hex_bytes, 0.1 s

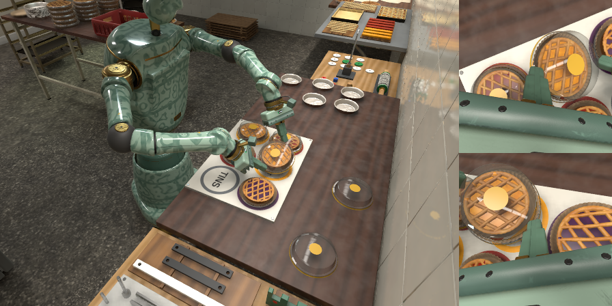R 122 727 752, 76 64 9, 6 7 -100, 0. L 208 682 859, 32 86 -39, -87 10 -49, 0. Base. Camera 790, 0 66 75, 100 0 0

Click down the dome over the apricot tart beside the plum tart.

8448107AA800800800FFF7C87EA854800800800FFC800800800
